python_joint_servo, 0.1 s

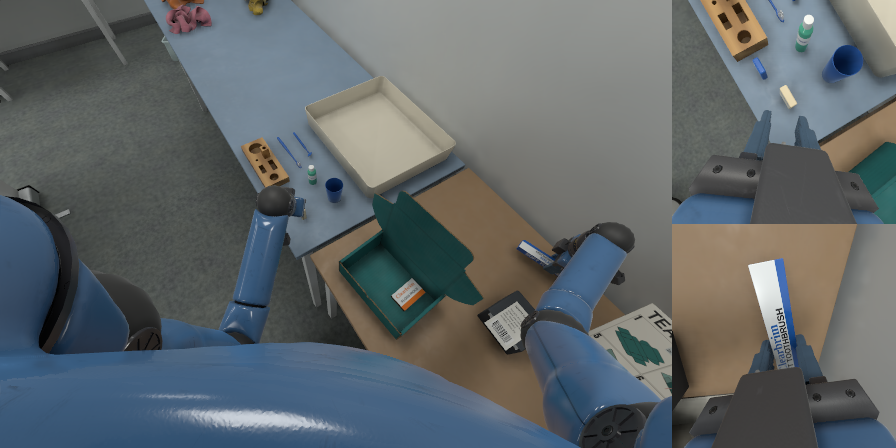R joints 35 29 59 1 -78 -95, 546 -532 860, 15 -8 -98, 86 -49 17, 34. L joints 1 -3 111 -4 -78 2, 524 241 934, 50 9 -86, 8 -100 -5, 36. Torso joints 763. Base. Camera 95 14 1671, 48 11 -87, 22 -98 0
right.servo_j([0.602, 0.506, 1.032, 0.017, -1.364, -1.658])
right.gripper.move(0.034)
left.servo_j([0.021, -0.047, 1.937, -0.077, -1.368, 0.038])
left.gripper.move(0.036)
torso.move(0.763)
base.move(0.000, 0.000, 0.000)

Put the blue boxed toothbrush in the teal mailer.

right.servo_j([0.579, 0.446, 1.186, 0.012, -1.468, -1.633])
right.gripper.move(0.030)
left.servo_j([0.023, -0.048, 1.938, -0.075, -1.367, 0.035])
